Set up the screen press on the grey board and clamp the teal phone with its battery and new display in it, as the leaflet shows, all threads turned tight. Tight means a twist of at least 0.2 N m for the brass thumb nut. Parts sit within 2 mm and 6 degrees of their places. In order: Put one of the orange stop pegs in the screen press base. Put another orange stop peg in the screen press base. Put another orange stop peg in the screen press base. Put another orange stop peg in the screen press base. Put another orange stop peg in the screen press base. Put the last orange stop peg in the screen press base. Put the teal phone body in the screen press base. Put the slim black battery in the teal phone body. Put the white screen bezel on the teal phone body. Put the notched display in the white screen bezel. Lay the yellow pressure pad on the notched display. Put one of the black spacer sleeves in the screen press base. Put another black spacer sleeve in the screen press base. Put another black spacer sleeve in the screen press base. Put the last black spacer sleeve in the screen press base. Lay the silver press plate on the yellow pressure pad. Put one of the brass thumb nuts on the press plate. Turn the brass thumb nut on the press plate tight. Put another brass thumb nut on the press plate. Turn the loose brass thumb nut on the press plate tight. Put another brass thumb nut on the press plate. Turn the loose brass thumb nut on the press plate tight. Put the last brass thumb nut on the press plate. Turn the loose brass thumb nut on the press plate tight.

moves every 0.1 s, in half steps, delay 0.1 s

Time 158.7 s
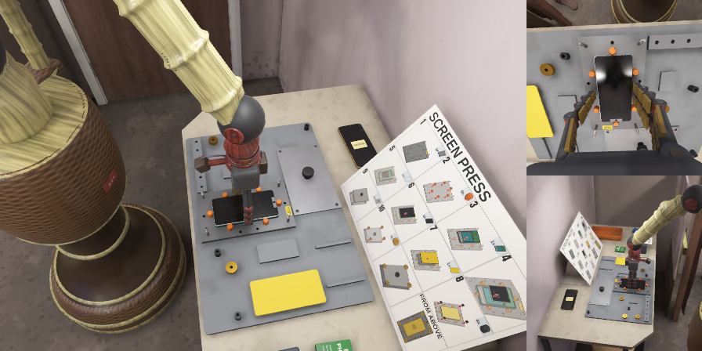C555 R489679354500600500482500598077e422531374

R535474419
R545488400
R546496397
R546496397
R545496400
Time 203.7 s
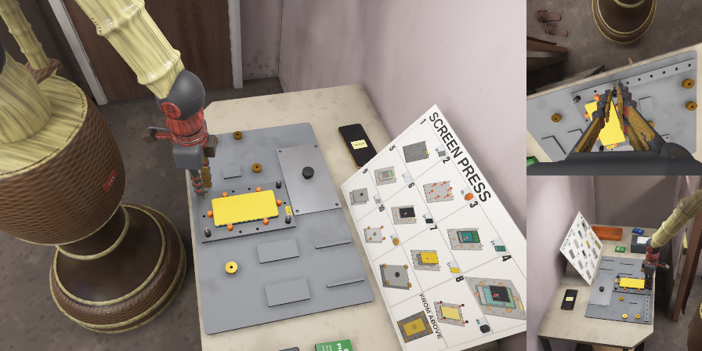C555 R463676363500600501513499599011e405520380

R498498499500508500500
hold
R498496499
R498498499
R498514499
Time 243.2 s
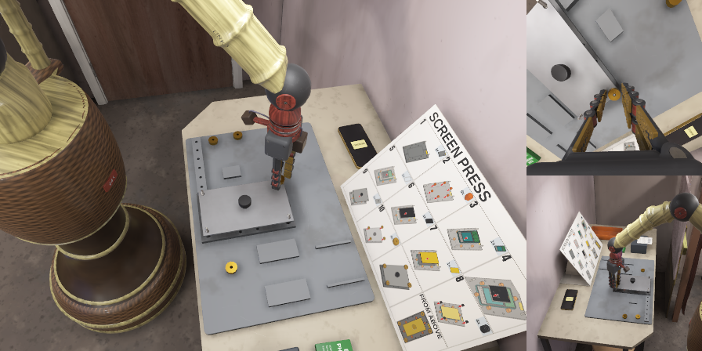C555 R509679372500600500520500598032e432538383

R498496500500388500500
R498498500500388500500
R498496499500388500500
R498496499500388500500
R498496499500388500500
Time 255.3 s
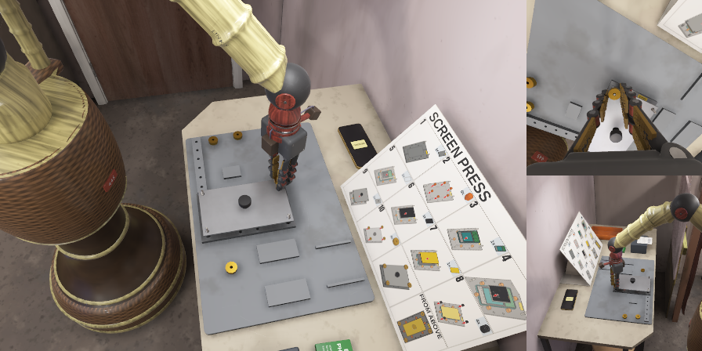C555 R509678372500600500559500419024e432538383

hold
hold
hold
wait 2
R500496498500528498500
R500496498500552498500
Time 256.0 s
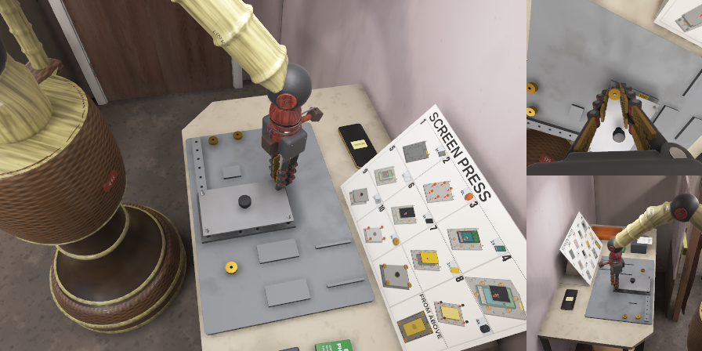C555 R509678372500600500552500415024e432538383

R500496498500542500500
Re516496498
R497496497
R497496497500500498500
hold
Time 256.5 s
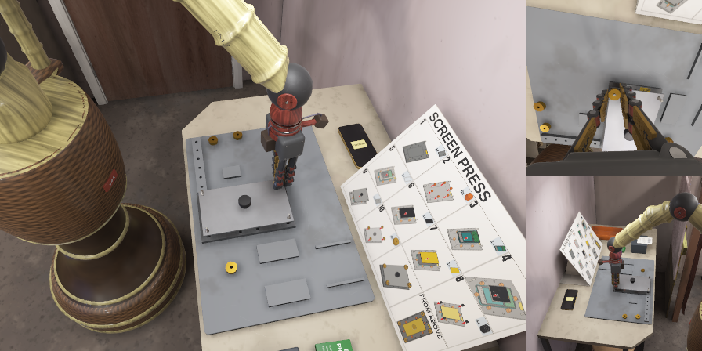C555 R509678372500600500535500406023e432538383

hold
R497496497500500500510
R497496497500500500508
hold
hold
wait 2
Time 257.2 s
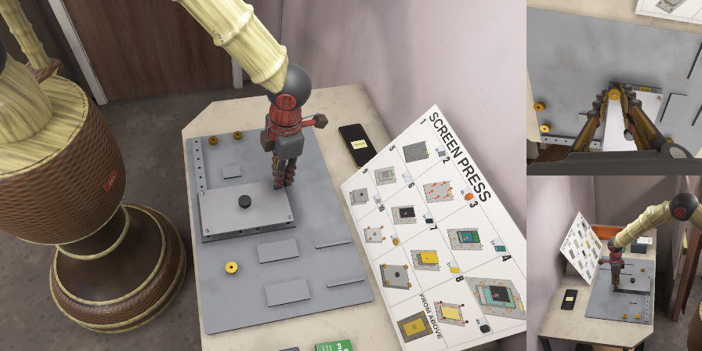C555 R509678372500600500535500406029e432537383

hold
hold
hold
hold
R498500500
hold
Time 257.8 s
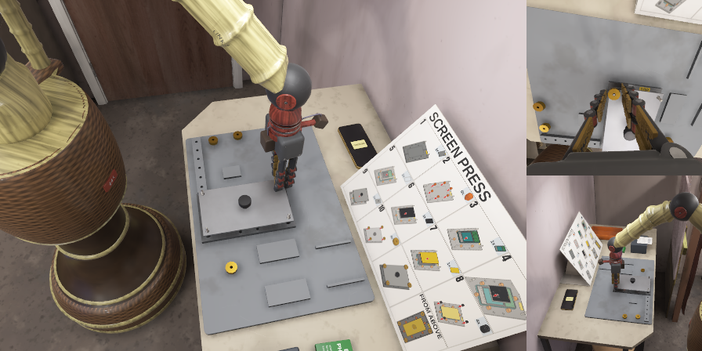C555 R509678372500600500535500406031e432538383

hold
hold
hold
R494474501500476500505
R490452509500450500500
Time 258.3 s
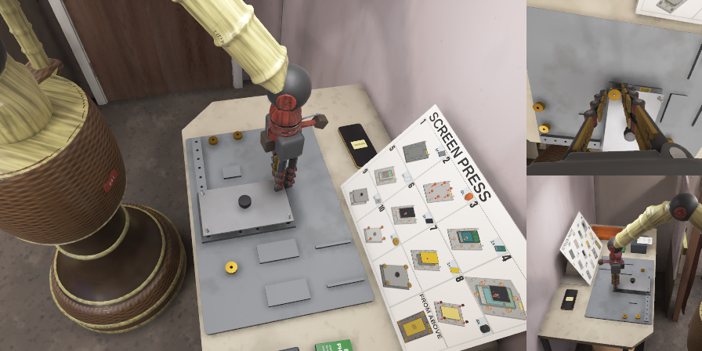C555 R509677372500600500541500409031e432537383

R482442525500430498500
R469450541500422500500
R462462555500418500500
R460476562500416500500
R457490565500414502500
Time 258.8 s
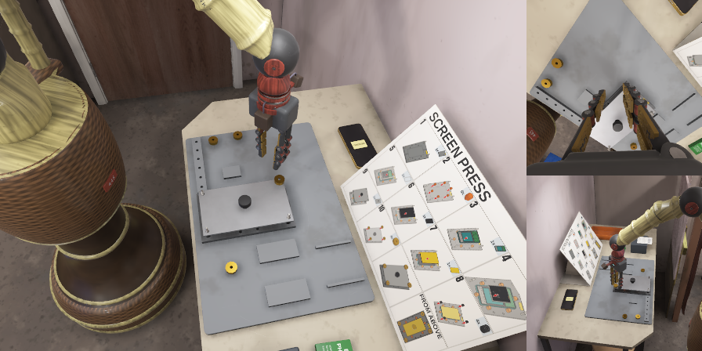C555 R501666384501600500590499457036e422527390

R455496565500414502500
R455498565500416502500
R456496563500416500500
R456500563502416500500
R454506563502416501500
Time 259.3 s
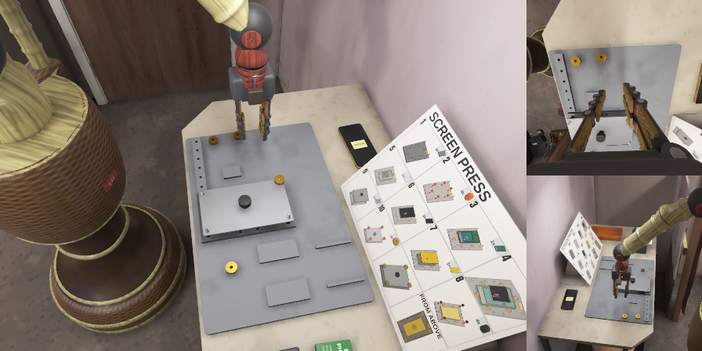C555 R490667401501600500594499533036e415523398

R458518560500416502500
R462532555500416502500
R473544540502416500500
R483548523502416500500
R490538509502416500500
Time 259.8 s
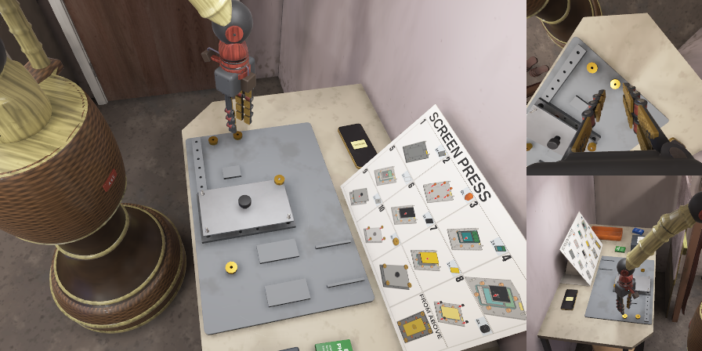C555 R482676414501600500544500590036e416526404

R495524503500422500500
R498508500500450500500
R498500499
hold
R498496499
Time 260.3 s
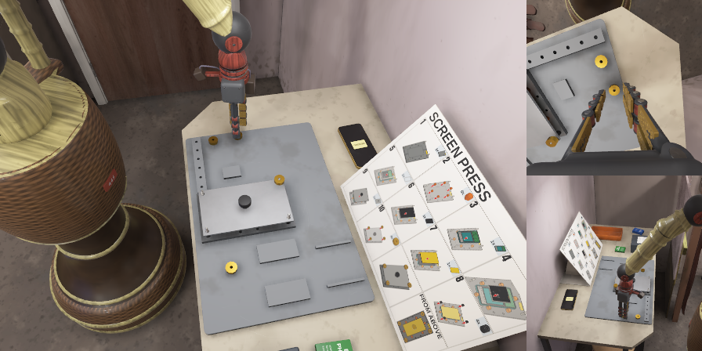C555 R482680414500600500508500600036e418528404

hold
hold
R498516499
R498532499
R496534499
R498520499
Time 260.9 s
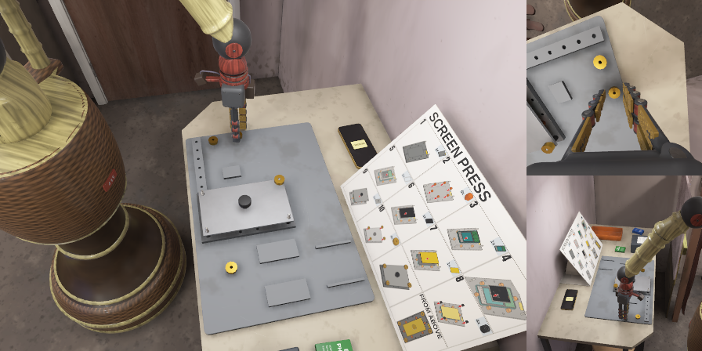C555 R482685414500600500509500600036e421531405

R496508499
hold
hold
R498498499500500500479
hold
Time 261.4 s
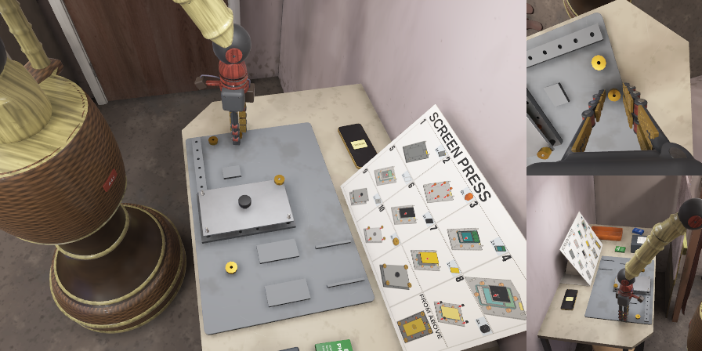C555 R482687414500600500509500600036e422532405

hold
hold
hold
hold
hold
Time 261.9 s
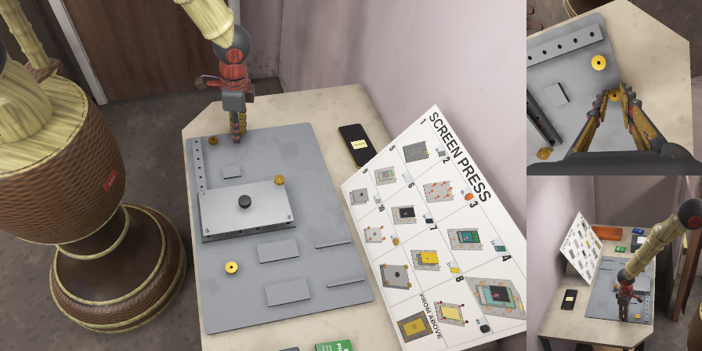C555 R482687414500600500509500600023e422532405

hold
hold
R498496499502500500490
hold
hold
hold
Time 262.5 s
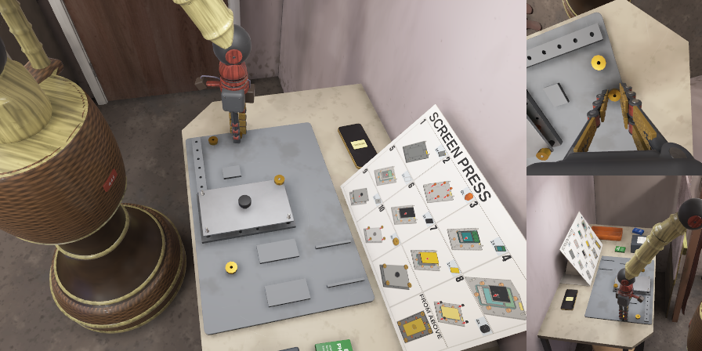C555 R482687414500600501509499600023e422532405

hold
hold
hold
R498474499
R497450497500496500500
R496426491500484500500
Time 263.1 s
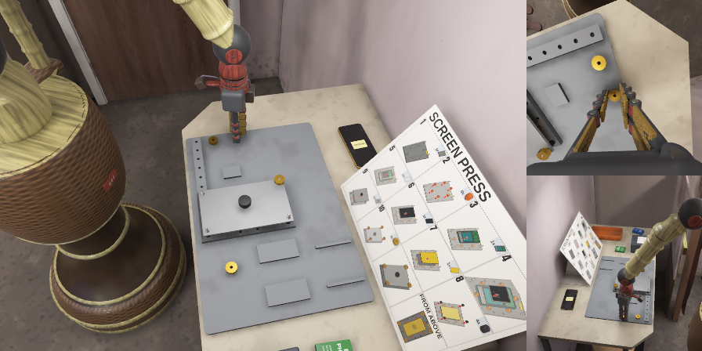C555 R482684414500600501508499600023e419529404

R491420480500472500500
R485428458500464500500
R476446440498462500500
R471466427498462500500
R469480419498462500500
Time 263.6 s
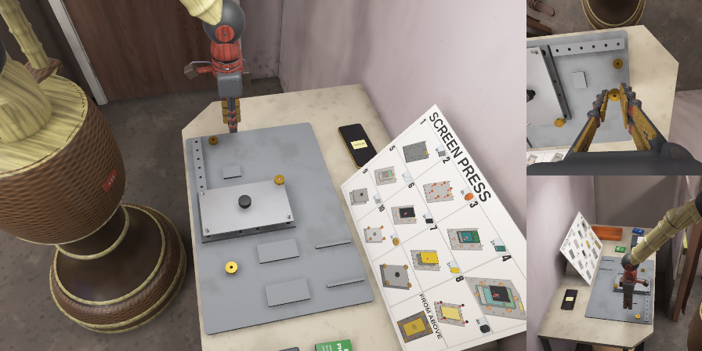C555 R478668405501600501481499598023e407519398

R468492417500462500500
R469496417498462500500
R466498416498462500500
R466498416498462500500
R466498416498460500500
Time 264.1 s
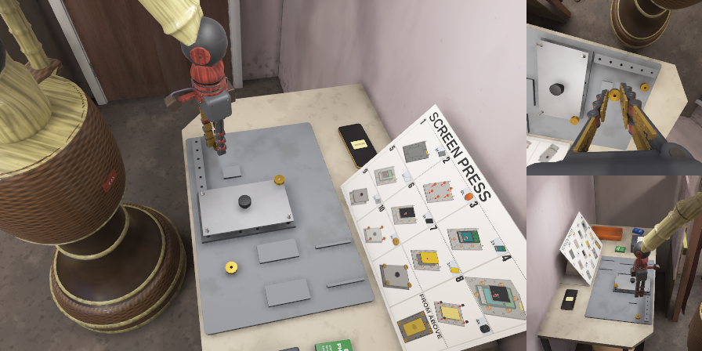C555 R470666383501600501448499586023e402517389

R467502420498460500500
R471504429498462500500
R476508440498462500500
R483510459498462499500
R490510478498464499500
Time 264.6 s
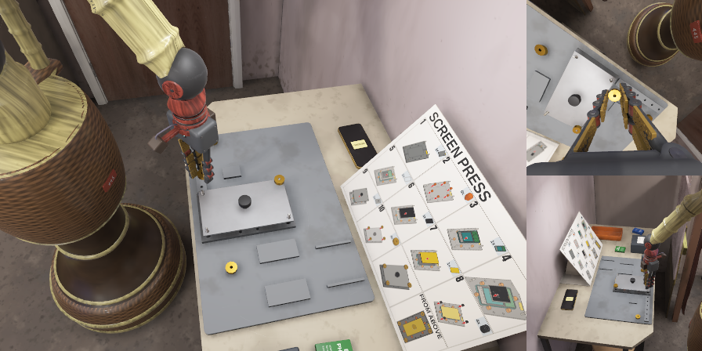C555 R463668365500600501422499562023e400517381

R494504493498478500500
R498500499
hold
hold
hold
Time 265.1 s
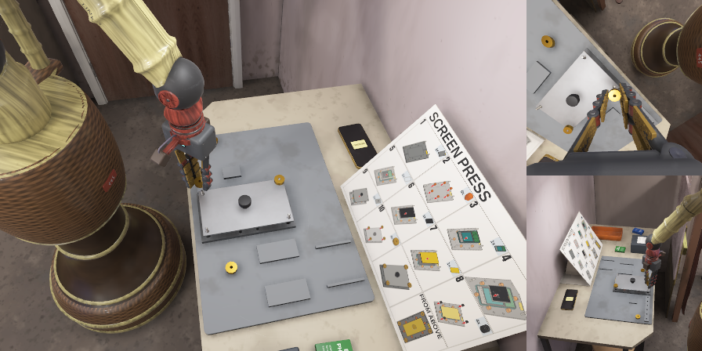C555 R463669363500600500414500551023e401518381

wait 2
R498510499
R498522499
R498526499
R498522499500494498500
R498514499500470498500
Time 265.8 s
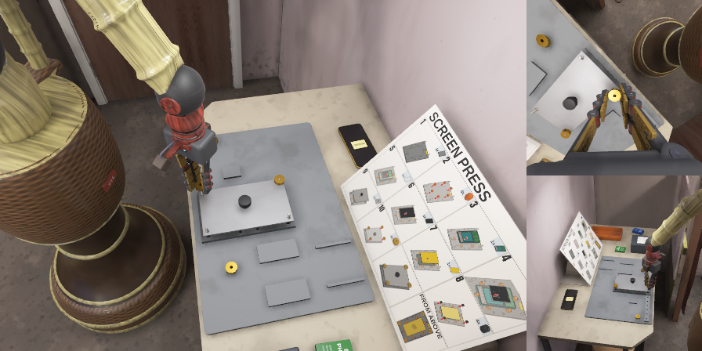C555 R463674363500600500414500551023e404520380

R498508500500444500500
R498502500500432500500
R498500500500434500500
R498498499500458500500
hold
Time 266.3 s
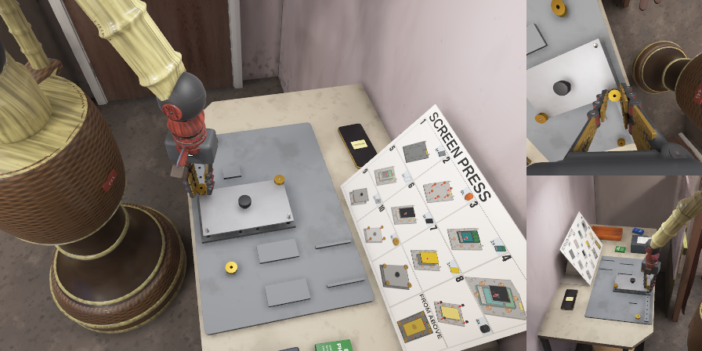C555 R463676363500600500400500504023e406521380

hold
hold
R498506500
R498514500500506500500
R498512499500542500500
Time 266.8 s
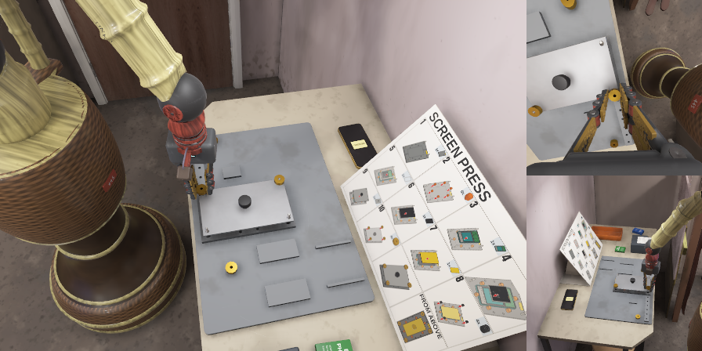C555 R463678363500600500400500503023e407522379

R498502499500582498500
R498500499500604498500
R498500499500608500500
R498500499500608500500
R498500500500608500500
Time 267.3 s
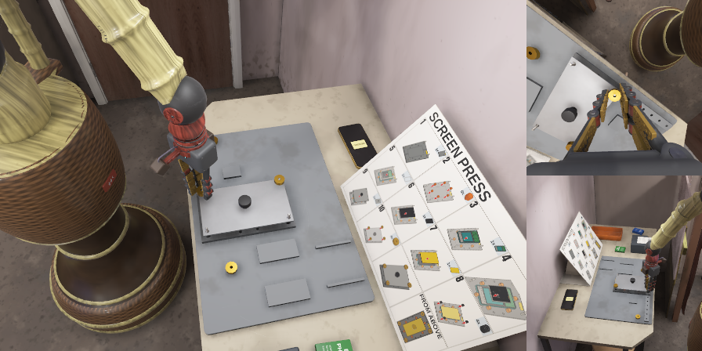C555 R463679363500600500437500578023e407522379

R498500500500610500500
R498500500500610498500
R500500500500608498500
R500500500500608500500
R500500500500608500500
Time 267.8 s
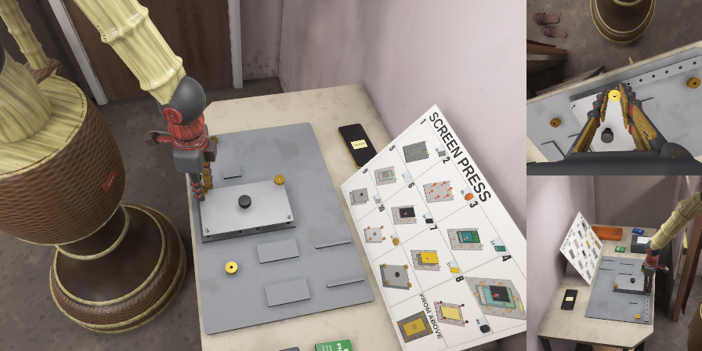C555 R463679363500600500529500596023e407523379

R500500500500610498500
R500500498500610498500
R500500498500608498500
R500500498500608500500
R500500498500608500500
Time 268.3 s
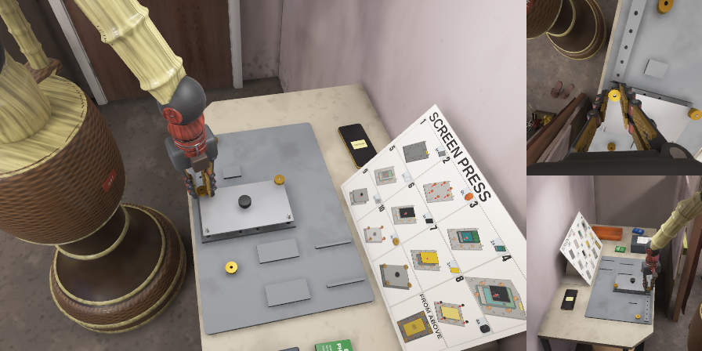C555 R463679363500600500596500529023e407523379

R500500498500608498500
R500500498500610498500
R500500498500610500500
R500500498500608500500
R499500496500608500500
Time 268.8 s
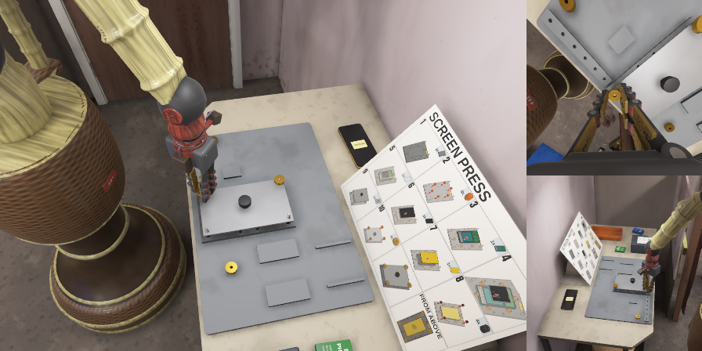C555 R463679363500600501577500437023e407523379

R499500496500608500500
R499500496498608500500
R499500496498602500510
R498498499500566500509
R498496499500518498500
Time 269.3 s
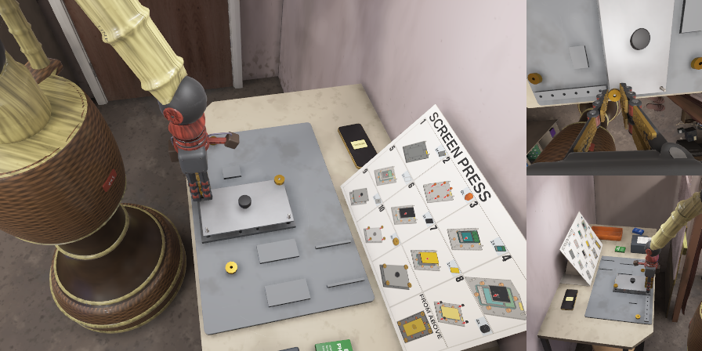C555 R463679363500600501503501400023e407523379

R498496499498460499500
R496496499498414500500
R496496501500392500500
R498496500500386500500
R498496499500386500500
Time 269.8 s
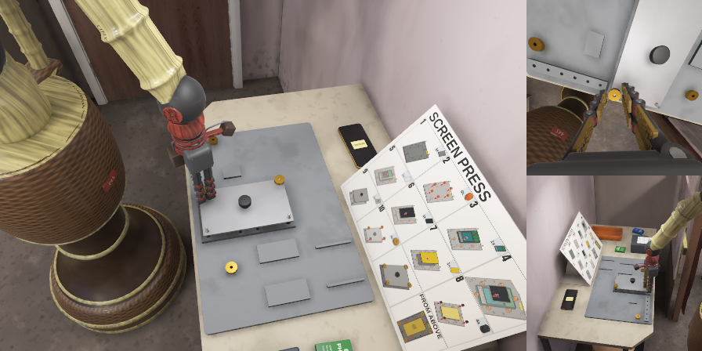C555 R463679363500600500567500426032e407522380

R498496499500388500500
R498496499500388500500
R498498499500388500500
R498498499500388500500
R498498499500388500500
